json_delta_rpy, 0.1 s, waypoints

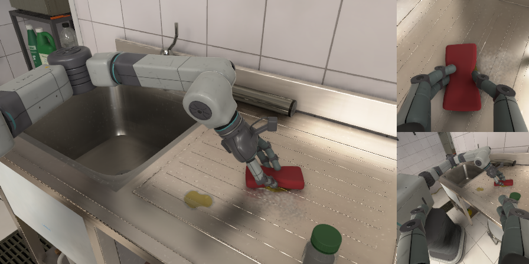R 524 -105 1126, -25 89 -37, 96 18 -23, 126, tips 0 -75 146, 12 74 147, -12 74 147. L 702 307 878, 60 -11 -79, -30 -95 -9, 31, tips 0 23 146, 12 -21 146, -12 -28 148. Camera 473 -177 1331, 11 83 -55, 99 -14 -1

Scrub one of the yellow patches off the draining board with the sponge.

{"right": {"position": {"x": -0.4, "y": -0.1, "z": -0.1}}, "left": {"position": {"x": 4.4, "y": -2.3, "z": 0.5}, "rotation": {"roll": -0.2, "pitch": 0.5, "yaw": -0.3}, "grip": 0.12, "thumb": {"thumb_x": 0.0, "thumb_y": -4.7, "thumb_z": -1.5}, "index": {"index_x": 0.0, "index_y": 0.3, "index_z": 0.0}, "middle": {"middle_x": 0.0, "middle_y": 6.6, "middle_z": -1.2}}}
